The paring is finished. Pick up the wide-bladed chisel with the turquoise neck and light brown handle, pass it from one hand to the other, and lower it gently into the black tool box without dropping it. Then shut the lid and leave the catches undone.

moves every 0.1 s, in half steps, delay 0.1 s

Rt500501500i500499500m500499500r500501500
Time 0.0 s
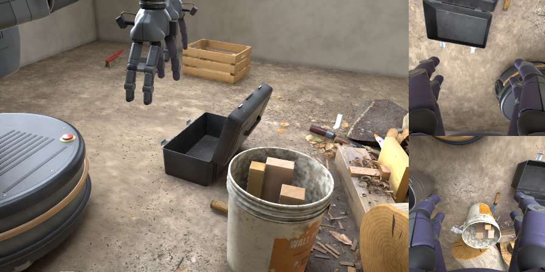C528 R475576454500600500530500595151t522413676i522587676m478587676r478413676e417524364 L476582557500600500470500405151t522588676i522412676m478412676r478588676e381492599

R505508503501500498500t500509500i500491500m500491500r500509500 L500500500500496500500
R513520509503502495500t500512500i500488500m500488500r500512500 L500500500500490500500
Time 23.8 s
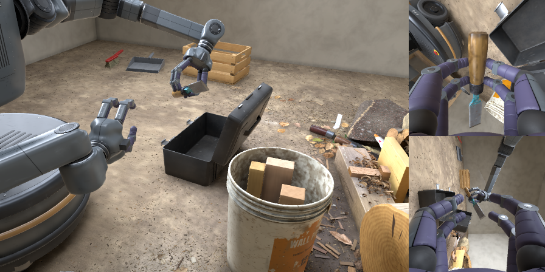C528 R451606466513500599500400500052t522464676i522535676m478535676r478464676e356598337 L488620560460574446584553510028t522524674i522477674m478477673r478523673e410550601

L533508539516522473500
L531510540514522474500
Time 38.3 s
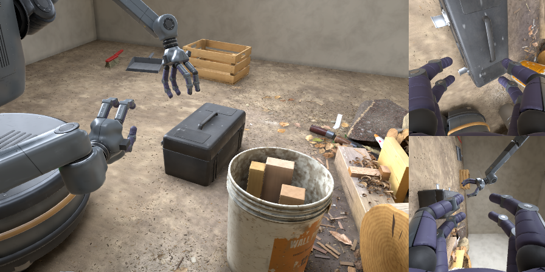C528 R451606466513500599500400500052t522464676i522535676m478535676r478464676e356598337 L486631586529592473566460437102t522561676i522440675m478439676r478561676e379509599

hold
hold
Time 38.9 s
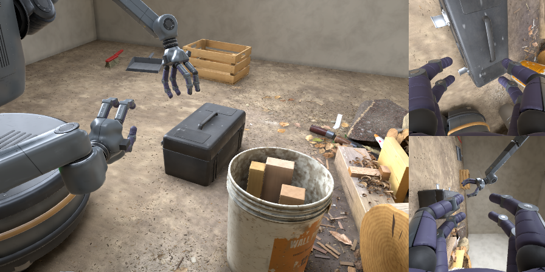C528 R451606466513500599500400500052t522464676i522535676m478535676r478464676e356598337 L486631586529592473566460437102t522561676i522440675m478439676r478561676e379509599

done
